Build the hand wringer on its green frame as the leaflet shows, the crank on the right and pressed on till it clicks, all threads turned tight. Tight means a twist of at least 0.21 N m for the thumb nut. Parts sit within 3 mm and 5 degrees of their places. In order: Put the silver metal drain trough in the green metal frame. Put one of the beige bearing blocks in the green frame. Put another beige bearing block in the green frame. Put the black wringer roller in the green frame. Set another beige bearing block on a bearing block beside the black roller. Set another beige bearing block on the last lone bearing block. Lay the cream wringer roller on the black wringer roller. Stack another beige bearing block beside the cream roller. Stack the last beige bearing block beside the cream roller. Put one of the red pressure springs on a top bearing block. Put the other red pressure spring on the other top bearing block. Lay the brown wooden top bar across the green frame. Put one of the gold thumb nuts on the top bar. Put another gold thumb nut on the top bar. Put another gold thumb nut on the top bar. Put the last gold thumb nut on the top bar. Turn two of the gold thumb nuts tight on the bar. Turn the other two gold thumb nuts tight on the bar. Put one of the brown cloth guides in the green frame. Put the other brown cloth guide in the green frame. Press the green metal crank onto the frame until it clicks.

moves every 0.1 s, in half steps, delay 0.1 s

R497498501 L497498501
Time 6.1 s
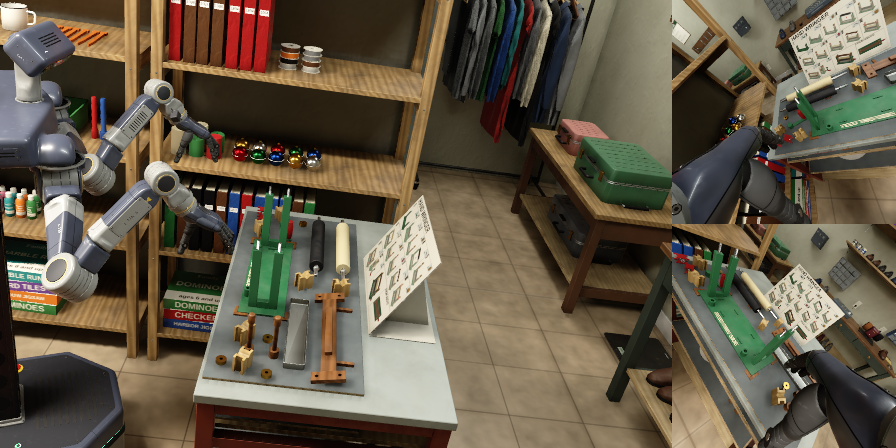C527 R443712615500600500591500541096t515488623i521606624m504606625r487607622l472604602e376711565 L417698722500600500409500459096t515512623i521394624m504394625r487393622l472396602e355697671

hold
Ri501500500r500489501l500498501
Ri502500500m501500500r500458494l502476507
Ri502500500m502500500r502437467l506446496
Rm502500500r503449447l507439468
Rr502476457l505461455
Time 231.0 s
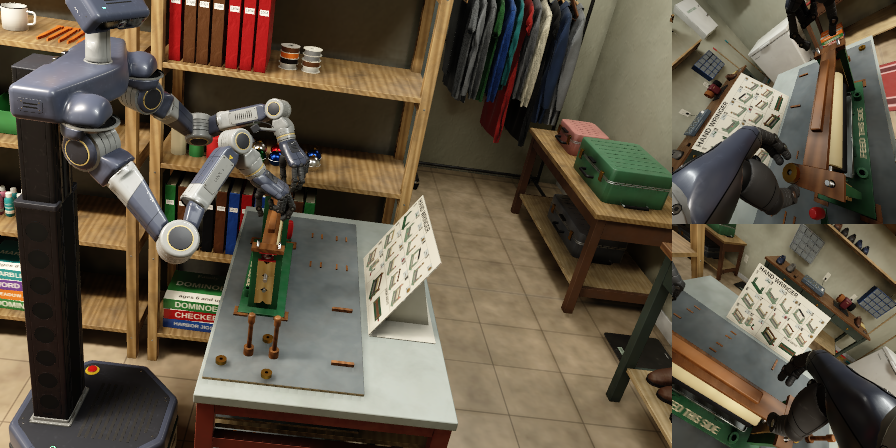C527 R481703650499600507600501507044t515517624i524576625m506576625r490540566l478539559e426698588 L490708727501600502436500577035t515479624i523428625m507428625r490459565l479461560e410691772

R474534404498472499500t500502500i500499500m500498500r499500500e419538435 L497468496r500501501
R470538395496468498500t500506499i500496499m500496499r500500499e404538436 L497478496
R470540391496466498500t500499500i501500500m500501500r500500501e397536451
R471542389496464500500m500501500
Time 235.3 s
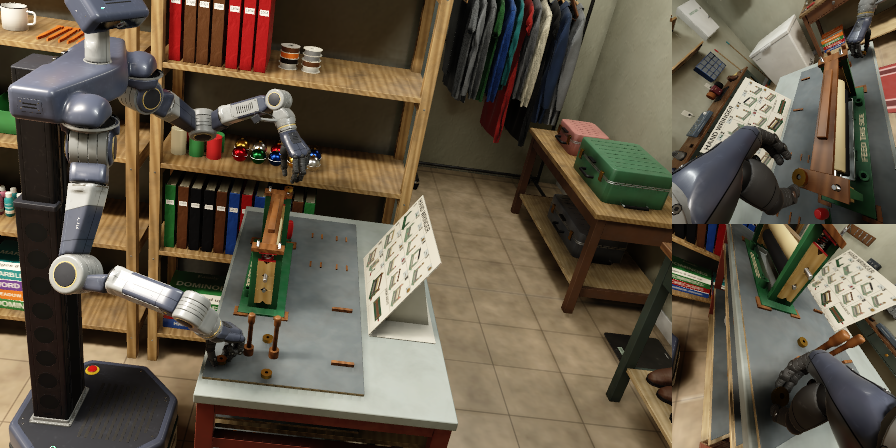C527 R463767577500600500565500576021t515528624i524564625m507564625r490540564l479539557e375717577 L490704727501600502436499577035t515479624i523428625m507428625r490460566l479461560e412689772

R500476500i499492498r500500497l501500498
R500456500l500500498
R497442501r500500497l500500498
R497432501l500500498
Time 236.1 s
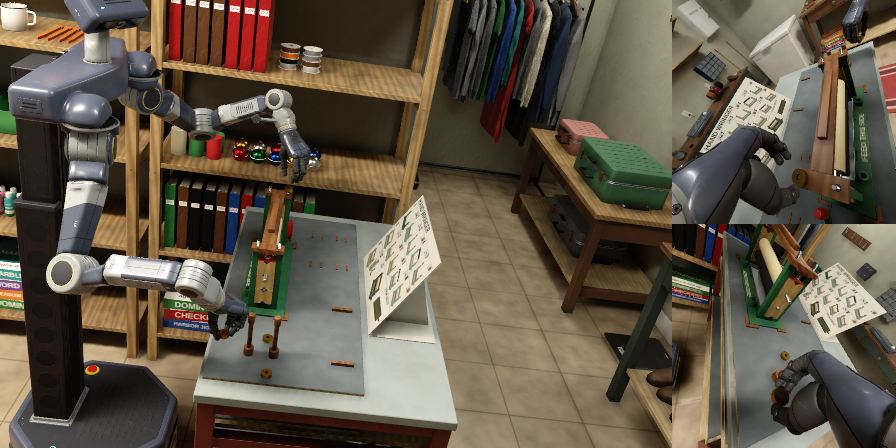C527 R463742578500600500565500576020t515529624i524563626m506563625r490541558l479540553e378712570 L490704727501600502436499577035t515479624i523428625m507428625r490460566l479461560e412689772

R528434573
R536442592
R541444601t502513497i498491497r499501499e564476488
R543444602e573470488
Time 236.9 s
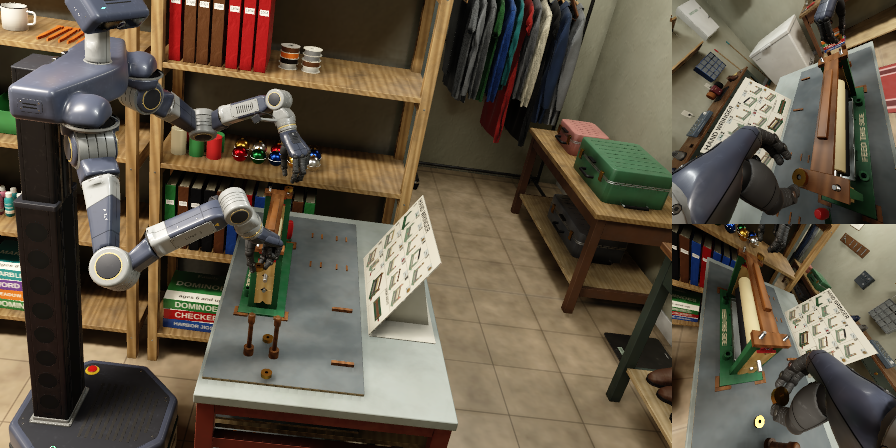C527 R481715618500600500565500576020t515528624i524563625m506563625r490542556l478541551e408700568 L490704727501600502436499577035t515479624i523428625m507428625r490460566l479461560e412689772

R534452584e577460525
R528460570e561466526
R519480552
R512498533
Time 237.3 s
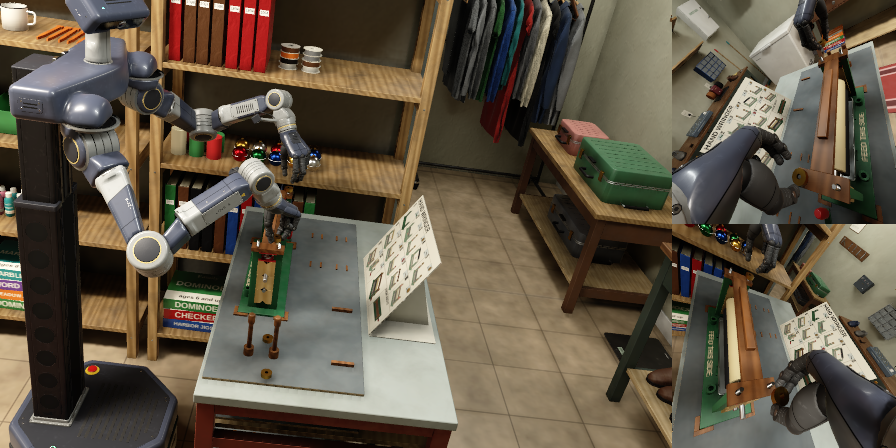C527 R488706636500600500565500576020t515528624i524563625m506563625r490542556l478541551e422692573 L490704727501600502436499577035t515479624i523428625m507428625r490460566l479461560e411689772

R505514516
R498524504
R496518498
hold
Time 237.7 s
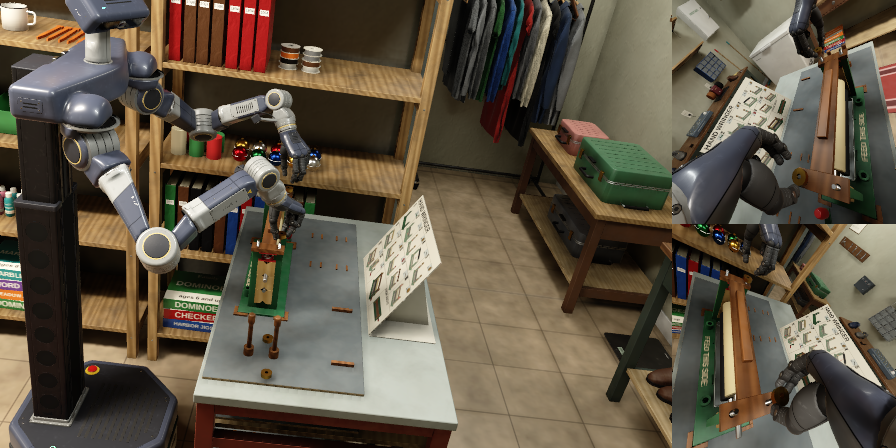C527 R490709640500600500565500576020t515528624i524563625m506563625r490542556l478541551e422694575 L490704727501600502436499577035t515479624i523428625m507428625r490460566l479461560e411689772

hold
hold
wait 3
R498502499
R496506498503498499500
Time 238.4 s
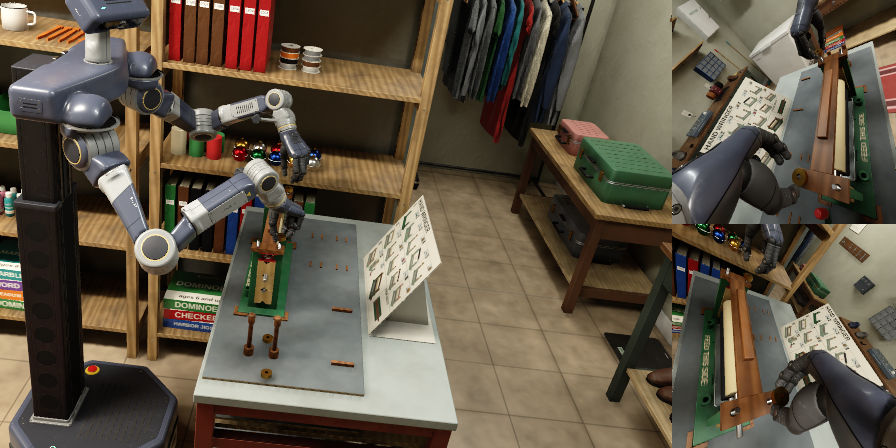C527 R490710640500600500565500576020t515528624i524563625m506563625r490542556l478541551e422694575 L490704727501600502436499577035t515479624i523428625m507428625r490460566l479461560e411689772

R496508498
R496510498
R496510498
R498510499
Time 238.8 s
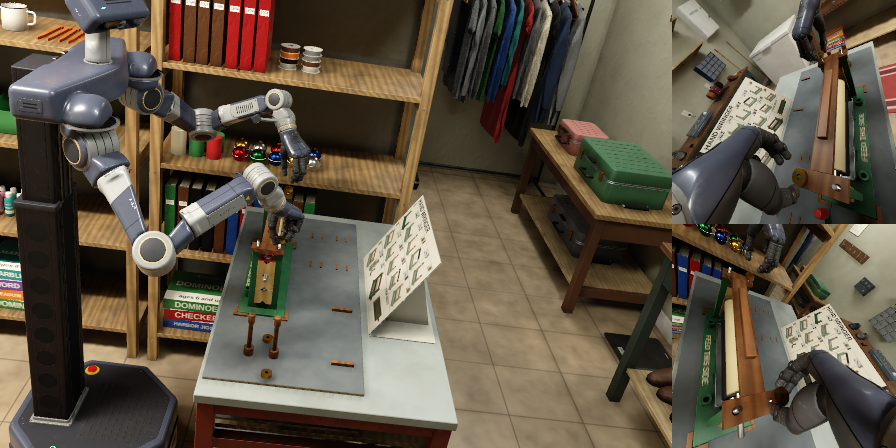C527 R489712640500600501564499577020t515528624i524563625m506563625r490542556l478541551e420696575 L490704727501600502436499577035t515479624i523428625m507428625r490460566l479461560e411689772

R498510499
R498510499
R498506499
hold
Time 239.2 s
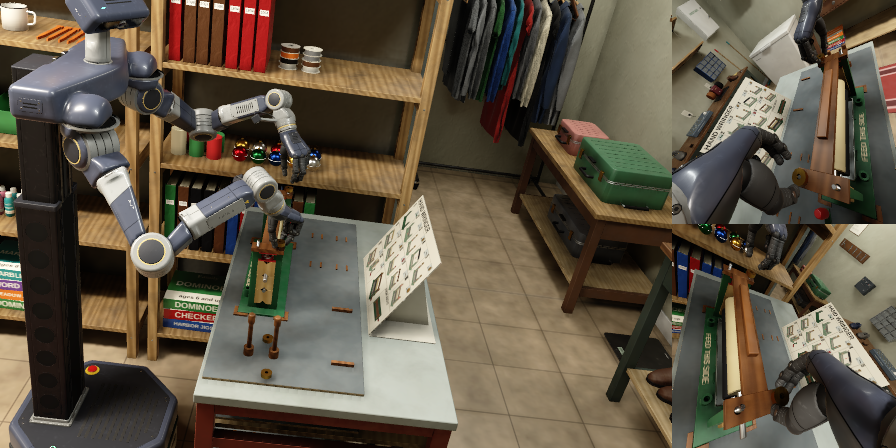C527 R489714640500600501564499577020t515528624i524563625m506563625r490542556l478541551e419697575 L490704727501600502436499577035t515479624i523428625m507428625r490460566l479461560e411689772

Rt501513497i499492498m501496499r500501500
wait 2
Rt500507498i499496499m500498499
Rt500500499i499500500m499500500r500499500
Rt500498500i500501500m499501500
Rt500497500i500503500m500503500
Rt500497500i500504499m500504499
Rt500495500i500507500m500507500r500499502l500499501
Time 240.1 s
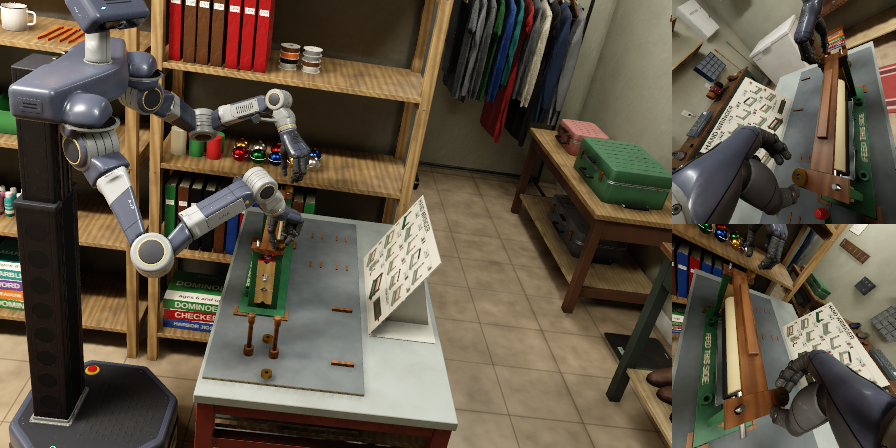C527 R489714640500600501564499577027t515525624i524566625m506566625r490542556l478541551e419697576 L490704727501600502436499577035t515479624i523428625m507428625r490460566l479461560e411689772

Rt500497500i500506500r500498503l501498505
Rr500499506l500499504
Rr500500504l500499503
Rr500500503l500500502
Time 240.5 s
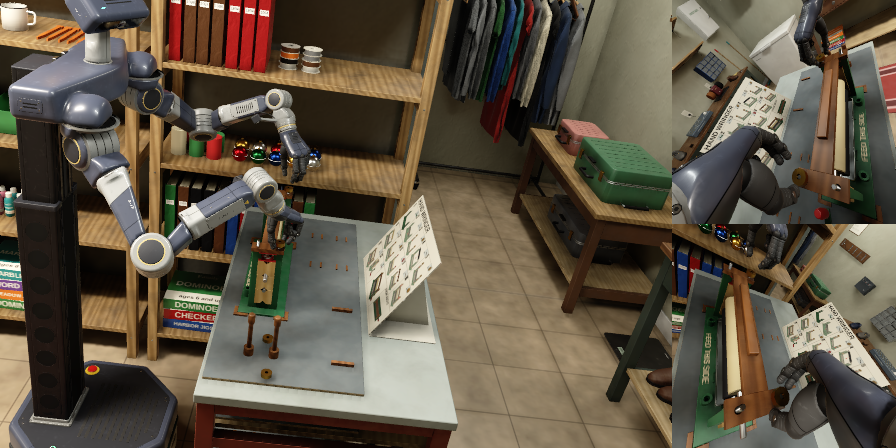C527 R489714640500600501564499577035t515522624i524572625m506571625r490540561l478540555e419697576 L490704727501600502436499577035t515479624i523428625m507428625r490460566l479461560e411689772

R496490498r500500502
R497472496r500500502l501500502
R499464488t500498500i500502500m500503500r500500502
R497474474r500500502l500500502
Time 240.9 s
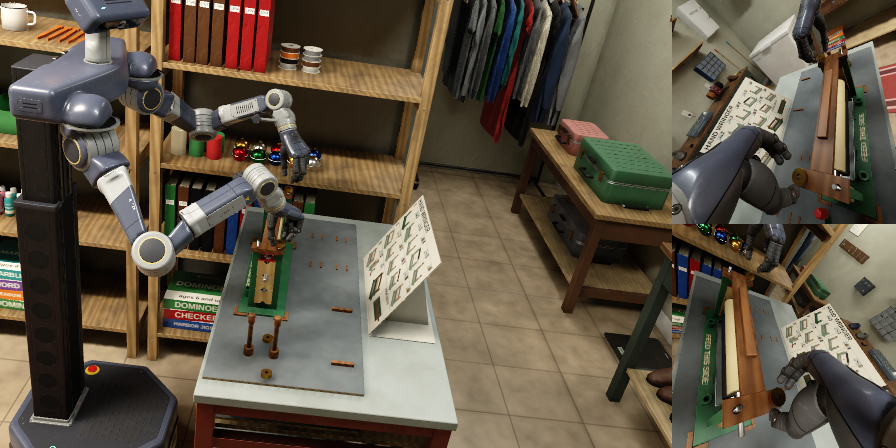C527 R489710638501600501564499577036t514521624i524572626m506572625r490540564l479539557e421695575 L490704727501600502436499577035t515479624i523428625m507428625r490460566l479461560e411689772

R498494454i500502500r500500502l500500502e486494479
R500512433e472504475
R501526413e463512475
R500534397e459514475
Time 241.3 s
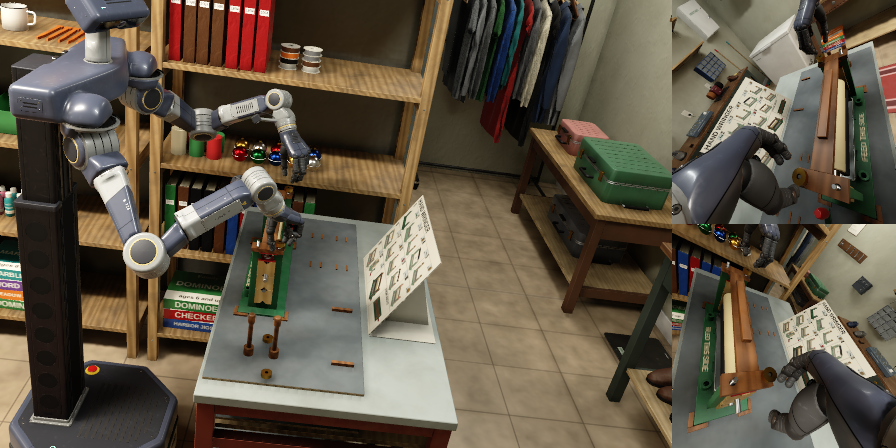C527 R490713622501600501564499577040t514520624i524574626m506574625r490540566l478539559e415696570 L490704727501600502436500577035t515479624i523428625m507428625r490460566l479461560e411689772

R499536390e460512478
R500536388e465508480
R502538389e471502481
R501538391499502502500e478496482
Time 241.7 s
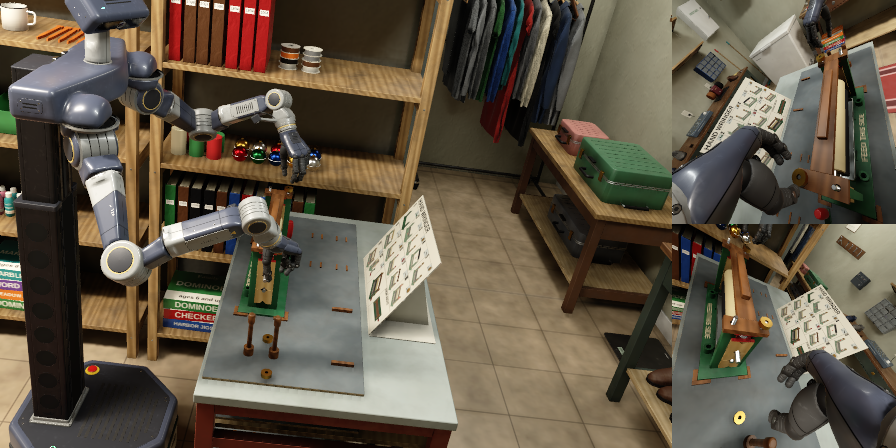C527 R490720600500600502564499577040t514520624i524574626m506574625r490540566l478539559e406698565 L490704727501600502436500577035t515479624i523428625m507428625r490460566l479461560e411689772

R500544393
R500554397498500499500
R500568411
R500582428
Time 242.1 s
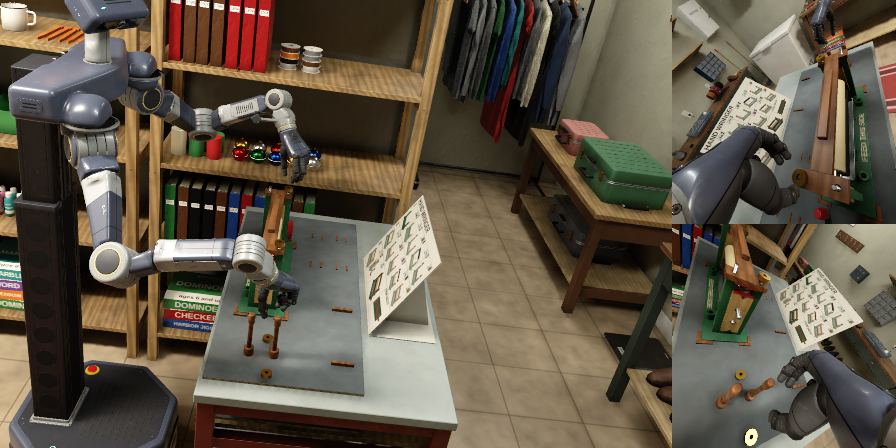C527 R491733577500600501565499576040t514520624i524574626m506574625r490540566l478539559e402698563 L490704727501600502436499577035t515479624i523428625m507428625r490460566l479461560e411689772

R500588451
R498582472
R497566487e504506509
R497548496e504502504
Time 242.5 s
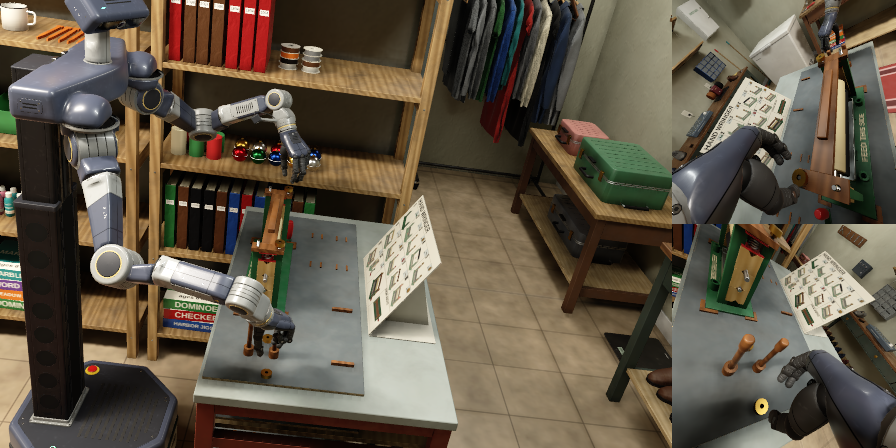C527 R491751569500600501565499576040t514520624i524574626m506574625r490540566l478539559e403700565 L490704727501600502436499577035t515479624i523428625m507428625r490460566l479461560e411689772

R498526499
R499510502
hold
hold
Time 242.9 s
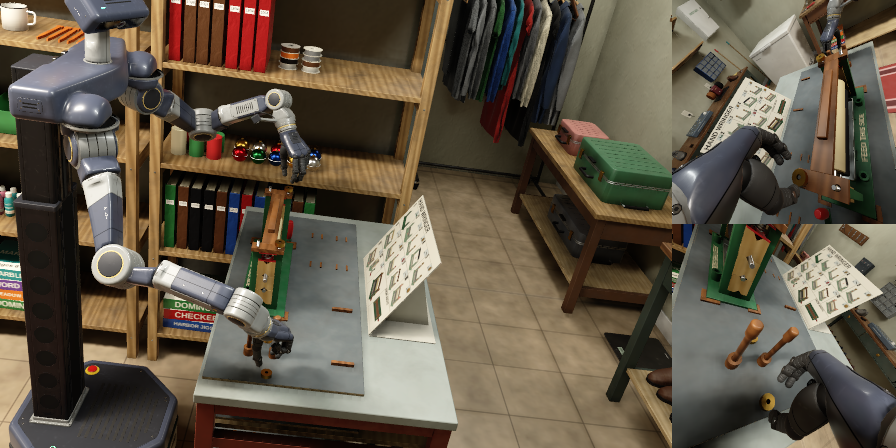C527 R491755569500600501565499576040t514520624i524574626m506574625r490540566l478539559e403701566 L490704727501600502436499577035t515479624i523428625m507428625r490460566l479461560e411689772

hold
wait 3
R498512499
R500528500497500501500
R500538500
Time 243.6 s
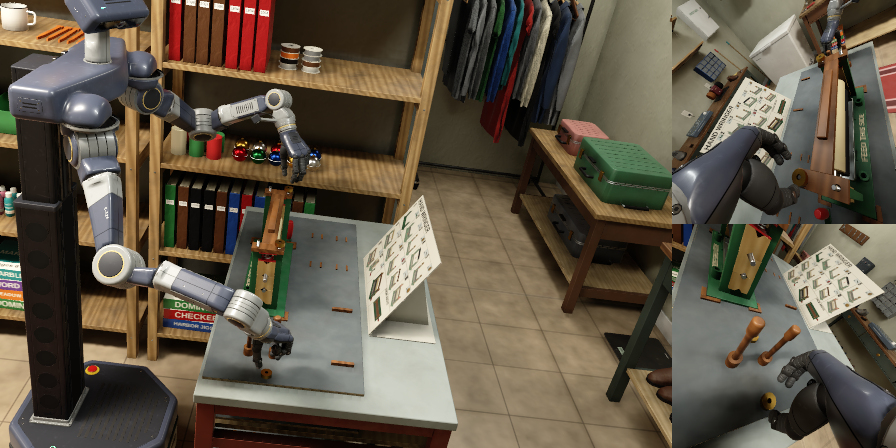C527 R491758569500600500565500576040t514520624i524574626m506574625r490540566l478539559e404701567 L490704727501600502436499577035t515479624i523428625m507428625r490460566l479461560e411689772

R500542500
R497536501
R497524501t501504500i500495500m500496500
R497512501t501512500i500488500m500488500
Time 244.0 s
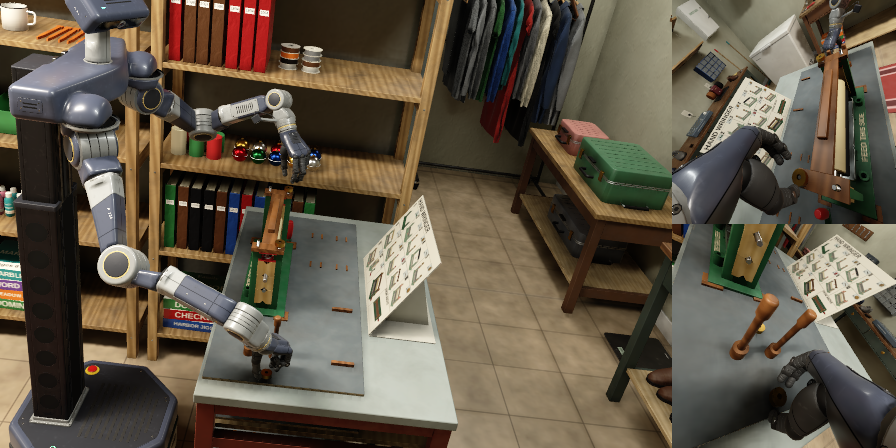C527 R491766569499600500565501576038t515520624i524573626m506574625r490540566l478539559e405702569 L490704727501600502436499577035t515479624i523428625m507428625r490460566l479461560e411689772

Ri500488500m500488500
Rt500502500i500498500m500499500
Rt500506499i500498499m500498499r500500499l501500499
Rt501511497i499496498m500496498r500500497l501500497
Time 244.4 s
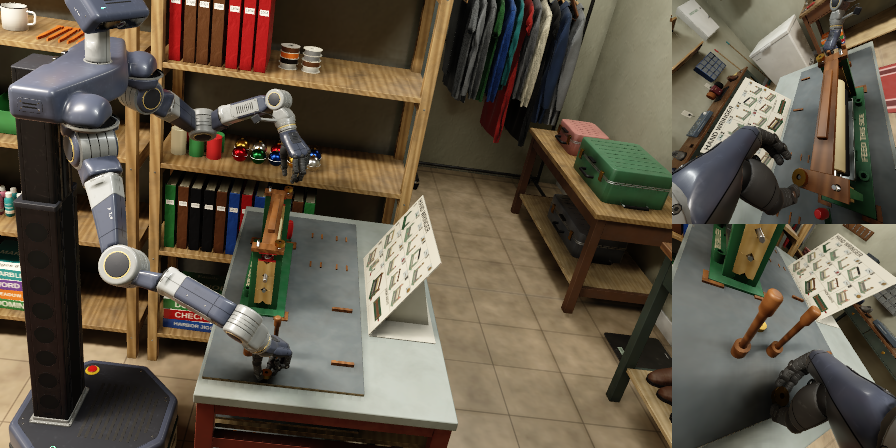C527 R491767569500600500565501576023t515528624i524565626m506566625r490540566l479539559e405702569 L490704727501600502436499577035t515479624i523428625m507428625r490460566l479461560e411689772

R497494501t501513497i499494498m500494498
R497474501i499493499m500493498r500500497
R497454501r500500497l501500498
R500438500l501501498
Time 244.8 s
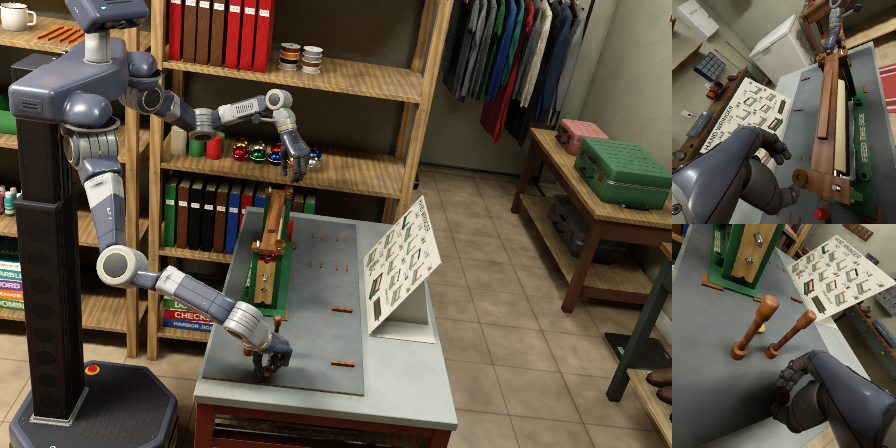C527 R491762569500600499565501576020t515530624i524564626m506565625r490540562l479539556e404702568 L490704727501600502436499577035t515479624i523428625m507428625r490460566l479461560e411689772

R498428499t501512497i499494498r500500497l500500498
R498414504r500500497l500500498e497480479
R495406511502496501500e501476476
R491412531502486501500r500501498l500501498e505480485
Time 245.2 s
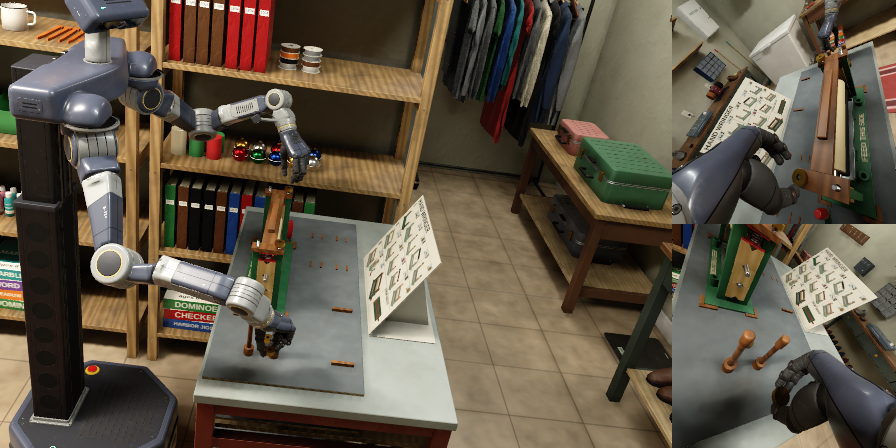C527 R491743570500600500564500577020t515530624i524563625m506565625r490540559l479540553e403699563 L490704727501600502436499577035t515479624i523428625m507428625r490460566l479461560e411689772

R485426557500476500500e511486492
R479436586500464500500e516488499
R474444605500456500500r500501499l500501499e524490505
R473446612500452500500e532488512
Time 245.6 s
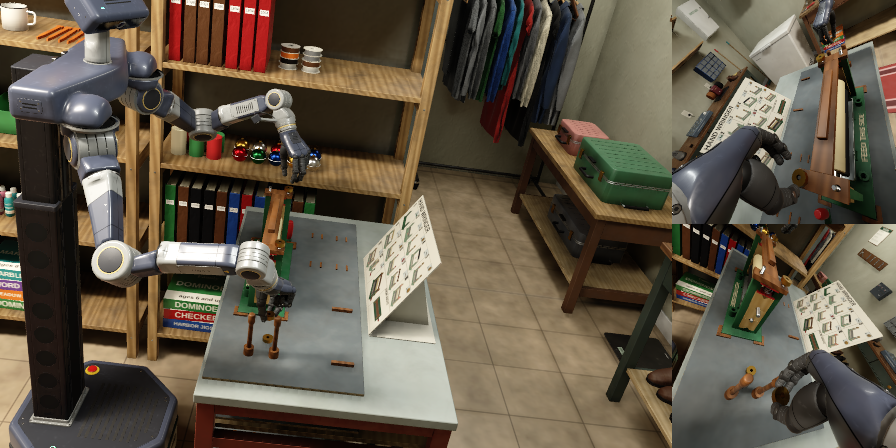C527 R487727590500600499538501593020t515530624i524563625m506565625r490541557l478541552e405696563 L490704727501600502436499577035t515479624i523428625m507428625r490460566l479461560e412689772

R472446614502452501500e542484514
R472444614502452501500r499501499e547480517
R470444613502452501500e554476522
R471446611502454501500e559472530
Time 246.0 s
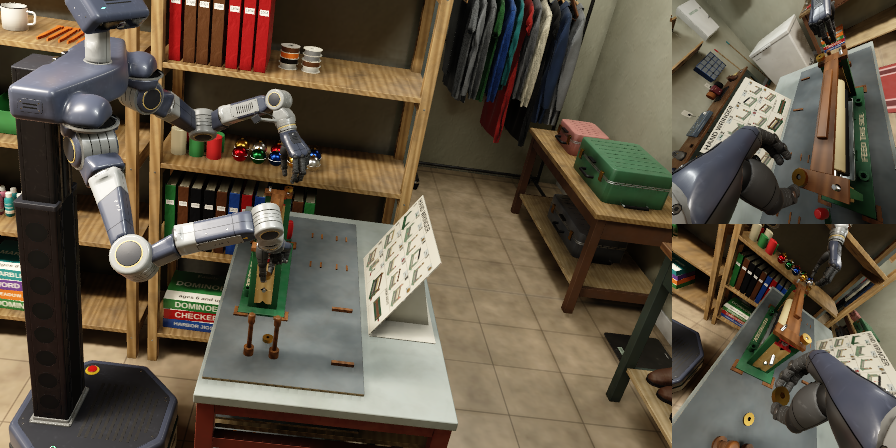C527 R481715616500600500501500600020t515530624i524563625m506565625r490542556l478541551e415692566 L490704727501600502436499577035t515479624i523428625m507428625r490460566l479461560e412689772

R473448607500454500500e563470536
R476452597500458500500e559470539
R478460583502466501500e550472539
R484478559502476501500 L498498499
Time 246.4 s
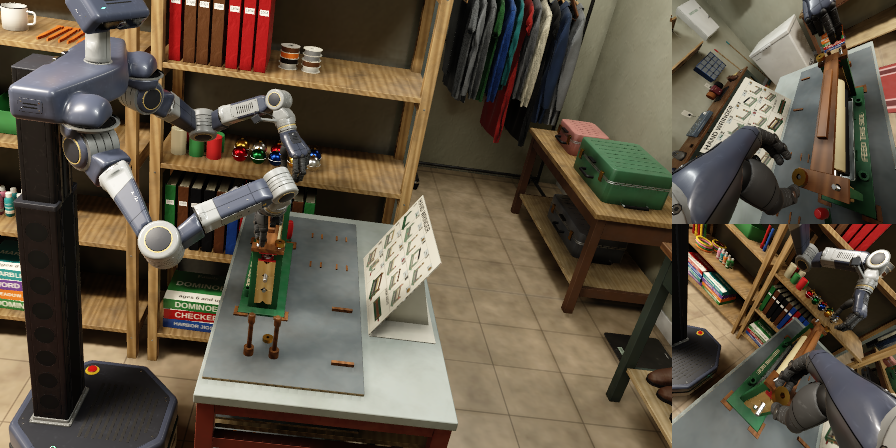C527 R476706636500600499472501596020t515530624i524563625m506565625r490542556l478541551e427686574 L490704727501600502436499577035t515479624i523428625m507428625r490460566l479461560e411689772

R489496539502484501500
R493514519502490501500
R496526504
R498518499
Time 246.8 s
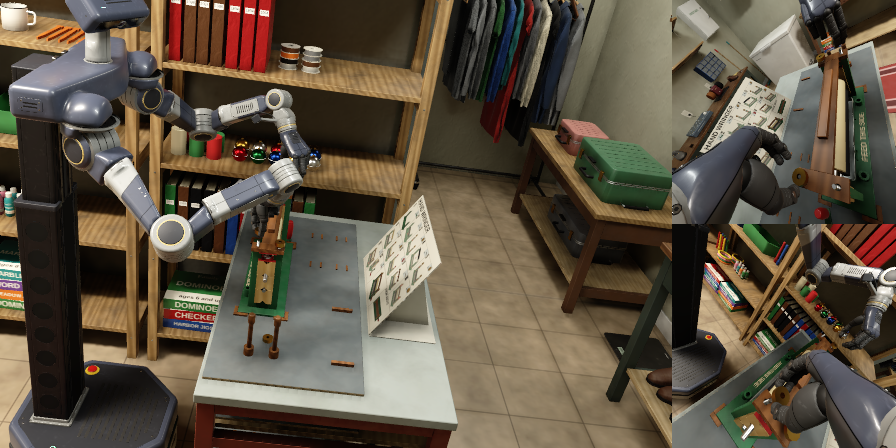C527 R475709640500600500466500594020t515530624i524563625m506565625r490542556l478541551e429687578 L490704727501600502436499577035t515479624i523428625m507428625r490460566l479461560e411689772

R498504499
hold
hold
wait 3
R497500496
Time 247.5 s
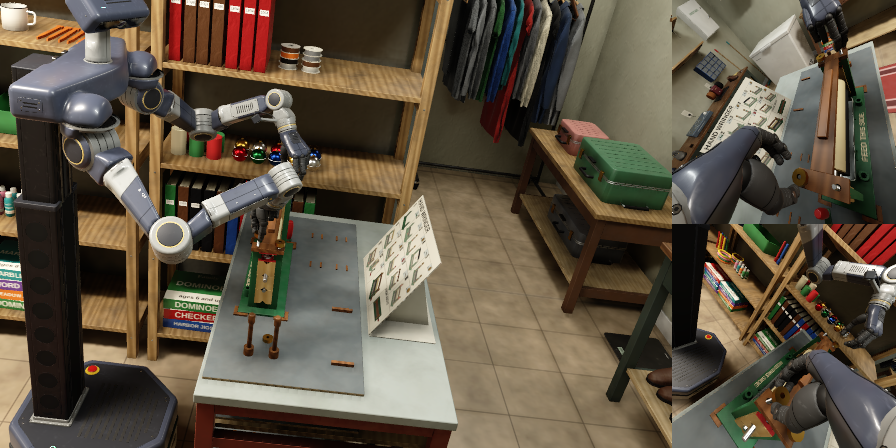C527 R475710640500600500466500594020t515530624i524563625m506565625r490542556l478541551e429687578 L490704727501600502436499577035t515479624i523428625m507428625r490460566l479461560e411689772

R496504494
R495506493501500498500
R496506496
R496506498
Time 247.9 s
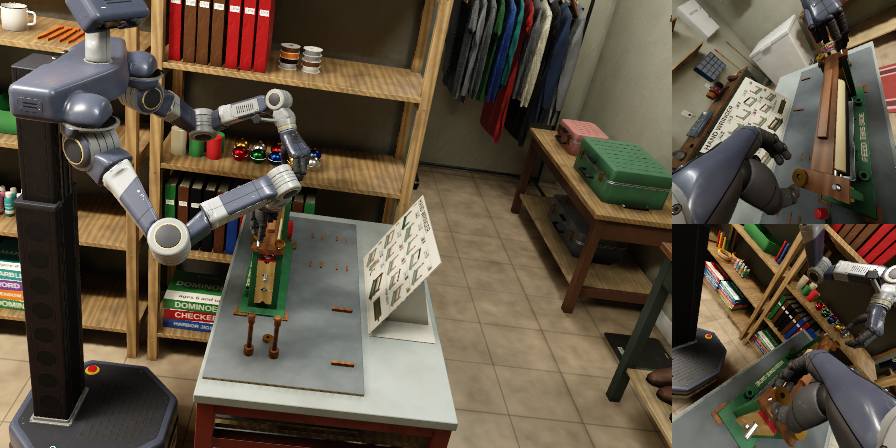C527 R475711639500600501466500594020t515530624i524563625m506565625r490542556l478541551e428688577 L490704727501600502436499577035t515479624i523428625m507428625r490460566l479461560e411689772

R498508499
R498508499
R498508499
R496508498
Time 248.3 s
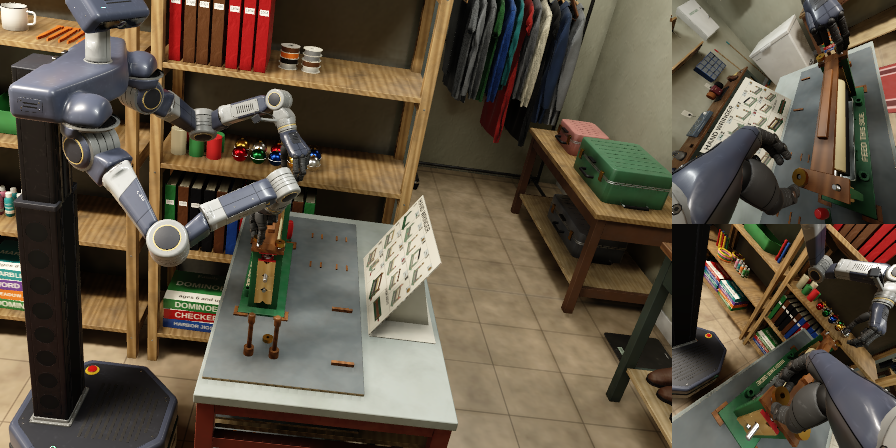C527 R475713639500600500466500594020t515530624i524563625m506565625r490542556l478541551e427689577 L490704727501600502436499577035t515479624i523428625m507428625r490460566l479461560e411689772

R496508498
R498506499
hold
R496500498
